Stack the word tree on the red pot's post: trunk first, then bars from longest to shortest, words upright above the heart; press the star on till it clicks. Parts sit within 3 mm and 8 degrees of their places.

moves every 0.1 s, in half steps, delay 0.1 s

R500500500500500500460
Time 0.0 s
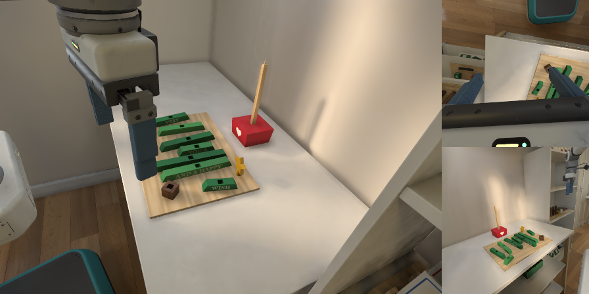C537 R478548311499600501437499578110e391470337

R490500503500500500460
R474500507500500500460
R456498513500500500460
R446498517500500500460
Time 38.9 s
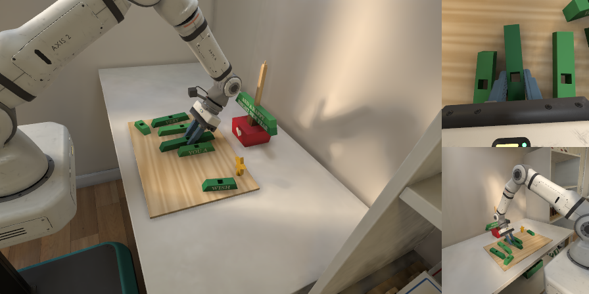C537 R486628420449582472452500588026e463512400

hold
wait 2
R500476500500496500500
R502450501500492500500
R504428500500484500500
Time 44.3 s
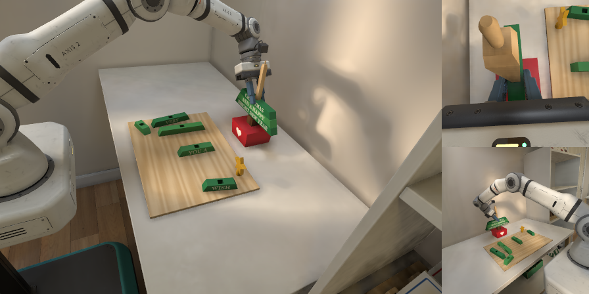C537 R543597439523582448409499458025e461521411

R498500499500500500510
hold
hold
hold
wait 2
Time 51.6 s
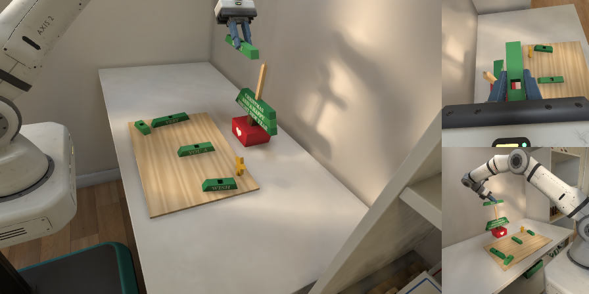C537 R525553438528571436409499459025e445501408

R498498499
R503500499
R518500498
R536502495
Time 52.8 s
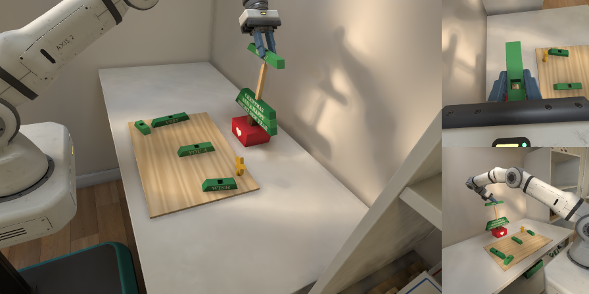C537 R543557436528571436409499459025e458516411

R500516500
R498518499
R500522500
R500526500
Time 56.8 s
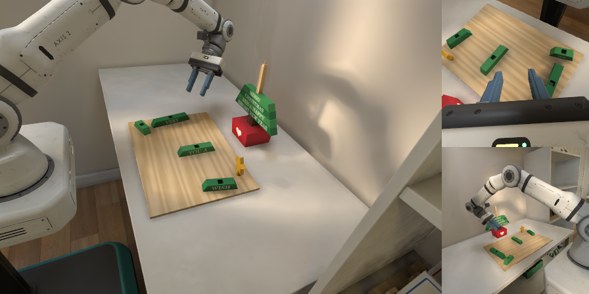C537 R487595442465570438413500549041e451514416

R424566528501558503500
R433568529502552501500
R442568527500542500500
R455566521500528500500
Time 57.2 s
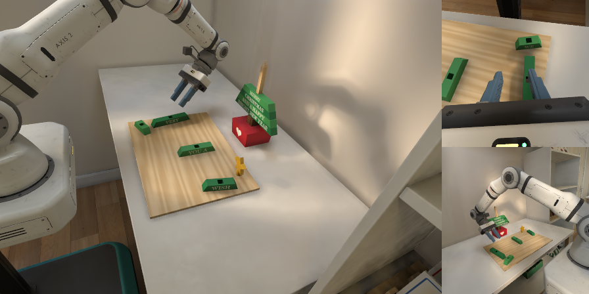C537 R472609448444570456438500579041e452516416

R470558516502516501500
R484538509
R492516503
hold
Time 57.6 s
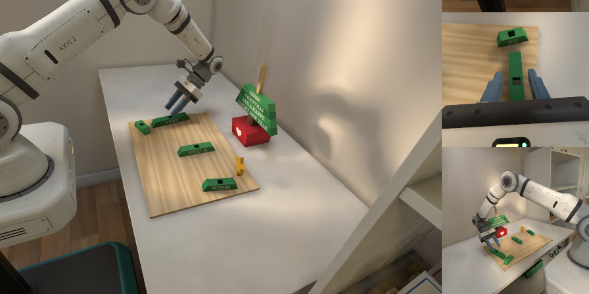C537 R466619451440570462446499584041e453520419

hold
hold
R501518498
R500536500
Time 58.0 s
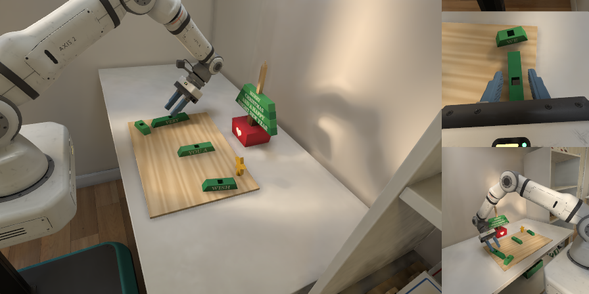C537 R466620451440570462446499584041e453520419

R500542500
R500534500
R498520499
hold
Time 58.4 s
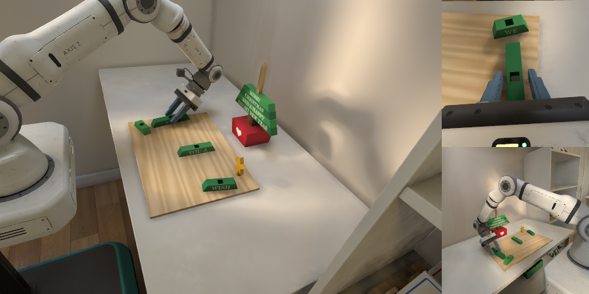C537 R466627451440570462446499584041e454525421

hold
R501498498500500500460
hold
R500500500
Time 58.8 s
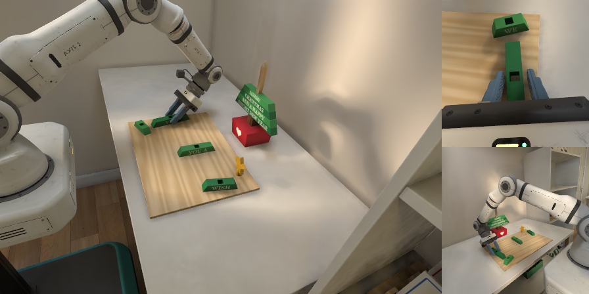C537 R466628451440570462446499584033e454525421

hold
hold
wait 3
R500476500500502500500
R501450498500506500500
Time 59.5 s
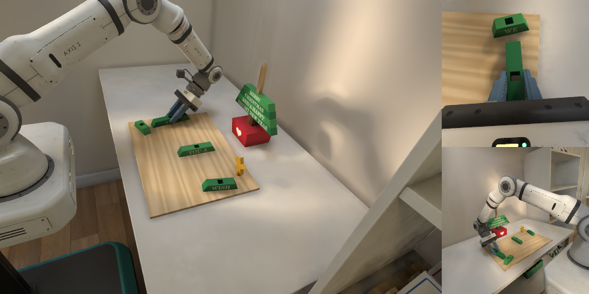C537 R466628451440570462446499584025e454525421

R504424495501516498500
R509410495500526500500
R514404491499540502500
R520404487499550502500
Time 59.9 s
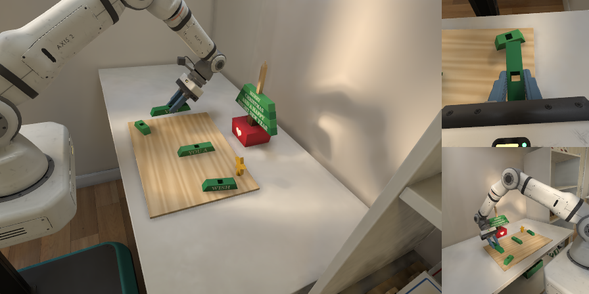C537 R467614451436571469456499590025e453516415

R531406482500556500500
R538408479500556500500
R548412476499558502500
R558416478499558502500
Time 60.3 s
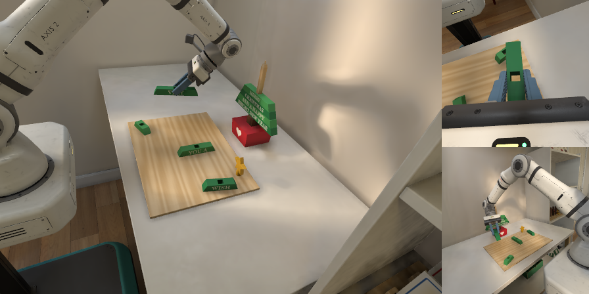C537 R473594447429571495493500600025e453502401

R566422481500558500500
R572426485500558500500
R578428492500558500500
R583430496500558500500
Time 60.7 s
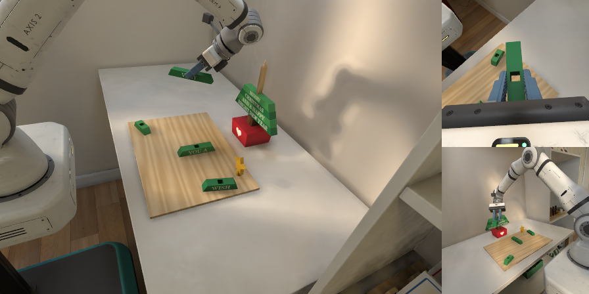C537 R487577443433570525536500593025e453495387

R585432497500558500500
R586434493500558500500
R590440490501556498500
R589446488501552498500
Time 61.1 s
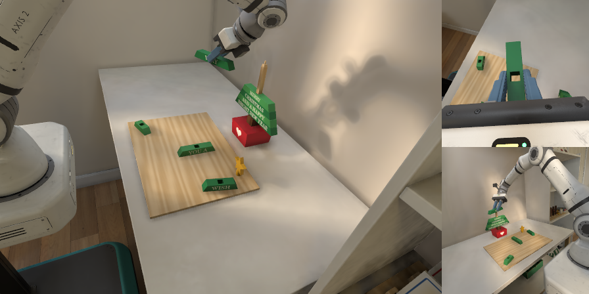C537 R505563442449570550571501570025e453491378

R590460484500542500500
R589474481500532500500
R576492482500518500500
R553500484501508498500
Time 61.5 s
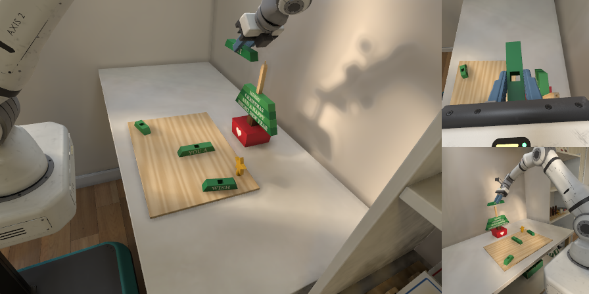C537 R524554439467571563589501545025e456493374

R527502491
hold
R500500500
hold
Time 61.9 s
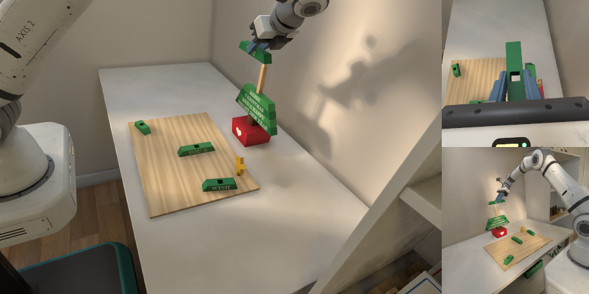C537 R532554437470571564591500542025e461496373

R502500501
R514502508
R528504515
R538510519502500501500
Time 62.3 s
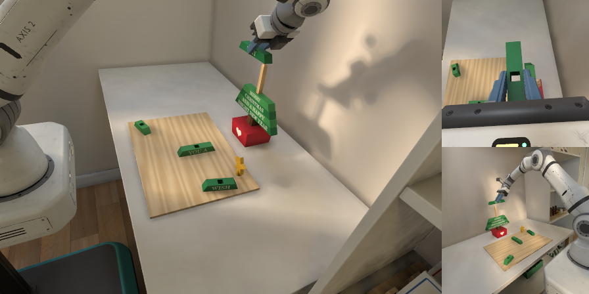C537 R533554437470571564591500542025e462497373

R536512516
R530512512502500501500
R522510511
R512512507
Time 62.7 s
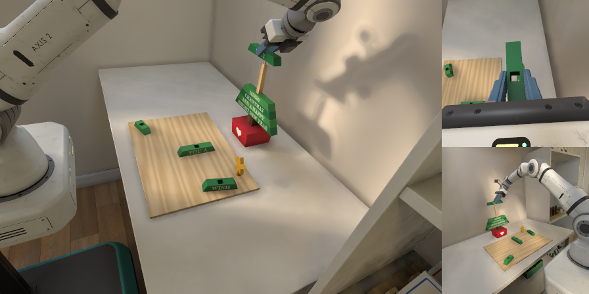C537 R540556440470570565591500542025e469506376

R504514501
R500516500
R500518500
R500522500
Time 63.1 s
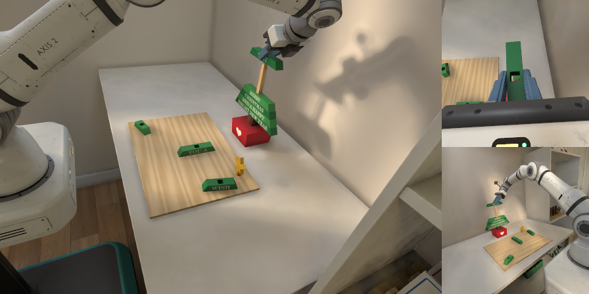C537 R542560441470570565591500542025e471508377

R500526500
R498534499
R498544499
R500558500
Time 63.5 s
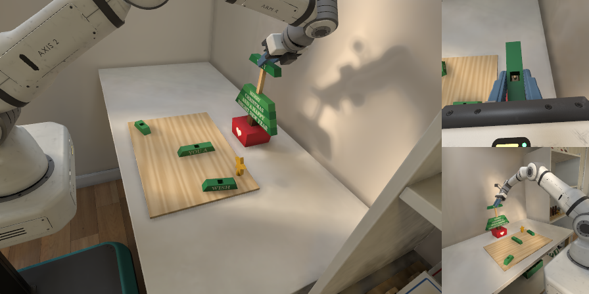C537 R542564441470570565591500542025e471509377

R500566500
R500566500
R498558499
R500544500
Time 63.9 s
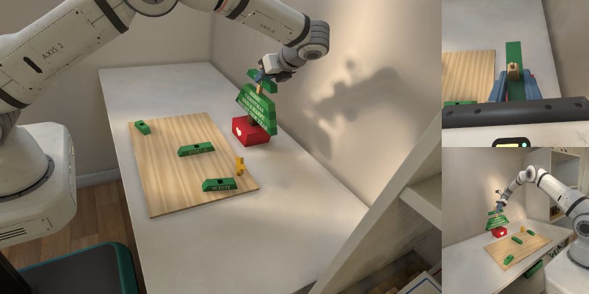C537 R542578441470570565591500542025e473512377

R500530500
R500516500
hold
hold
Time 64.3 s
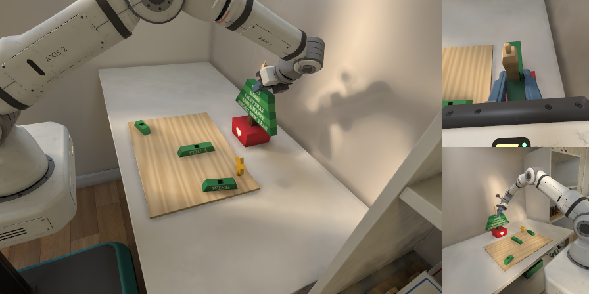C537 R542585441470570565591500542025e475514378

R498502499500498500516
hold
hold
R500498500
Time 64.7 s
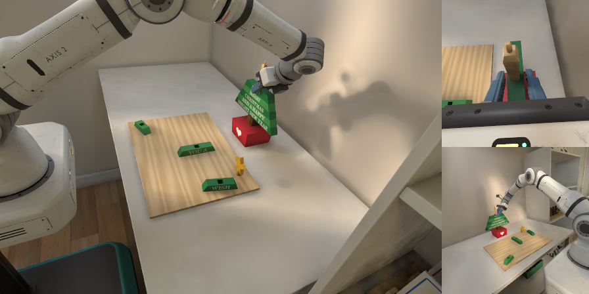C537 R541586441469570565590500543038e475514378

hold
hold
R505490493
R512474479
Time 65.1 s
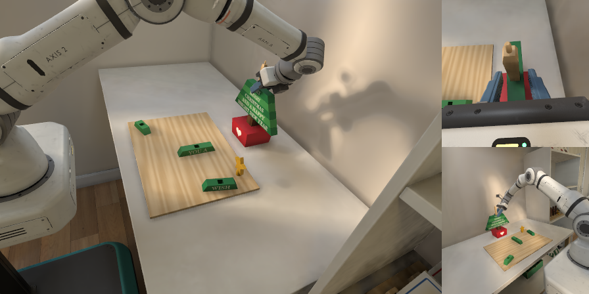C537 R542586441469570565590500543041e475514378

R512456459
R500446440
R481452434498492499500
R461470435498480499500
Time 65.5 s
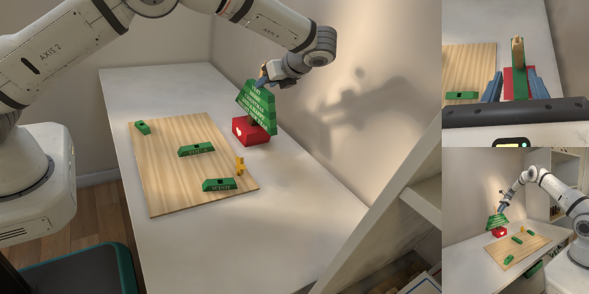C537 R543576432469570565590500543041e474511374

R448496447496468499500
R434516459494456498500
R428534470494446498500
R426546475495442496500
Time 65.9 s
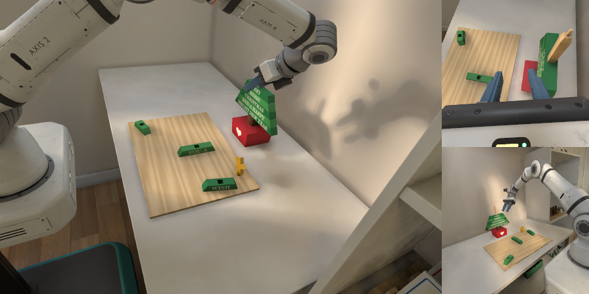C537 R531576421456572553576500564041e470506370

R429552479495442496500
R427552482496440494500
R431554484496440494500
R434556483496440494500
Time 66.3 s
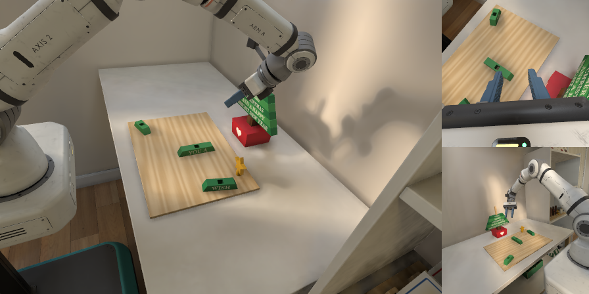C537 R516587417441575529543499590041e469505375

R437556480497442492500
R438554478498442493500
R442556479498442493500
R448560480500442494500
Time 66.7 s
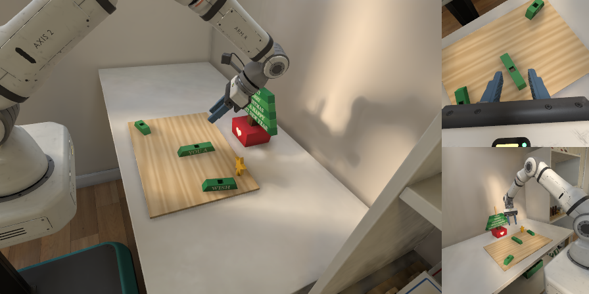C537 R504597413438578505507499600041e465504381

R458564486500448494500
R469566490500458494500
R480564496500470496500
R490558503501482498500
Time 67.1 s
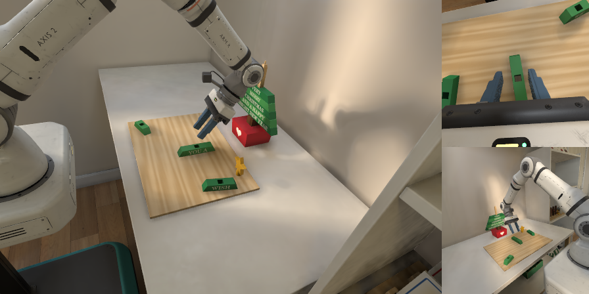C537 R494613410445581481467500594041e463504388

R498540506
R499518502
R500502500
hold
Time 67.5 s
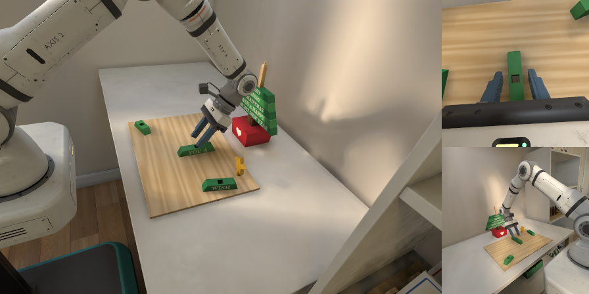C537 R493620410446581478462499593041e465508391

hold
R500518500
R500536500
R500542500
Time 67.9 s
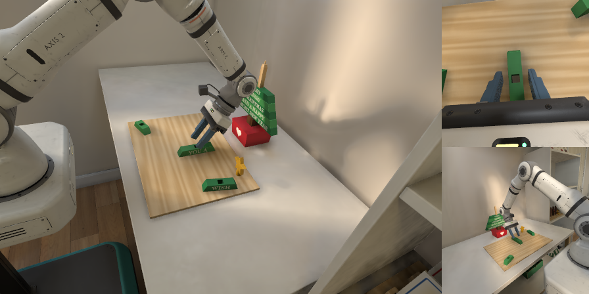C537 R493622410446582479462499593041e465508391

R500534500
R498518499
hold
R500500500
